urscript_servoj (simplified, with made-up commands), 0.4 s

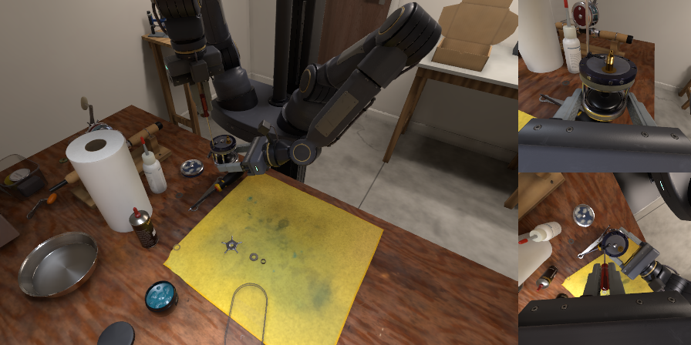R joints -50 40 -16 65 -1 87 -24, 447 74 246, -3 8 -100, -87 48 6, 11. L joints 42 34 27 125 65 41 28, 412 99 73, 30 -89 -34, -95 -32 0, 69. Torso joints 528. Base. Camera 863 514 594, -60 -41 -69, -56 83 0
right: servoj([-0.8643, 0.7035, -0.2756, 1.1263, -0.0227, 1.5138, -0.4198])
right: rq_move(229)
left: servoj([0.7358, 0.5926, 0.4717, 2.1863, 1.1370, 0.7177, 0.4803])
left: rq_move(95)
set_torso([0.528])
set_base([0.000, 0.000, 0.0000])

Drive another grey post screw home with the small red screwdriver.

right: servoj([-0.7389, 0.6954, -0.0460, 1.1170, -0.1598, 1.5238, -1.3063])
right: rq_move(255)
left: servoj([0.7371, 0.5926, 0.4722, 2.1865, 1.1376, 0.7204, 0.4794])
left: rq_move(117)
set_base([0.000, 0.000, 0.0001])
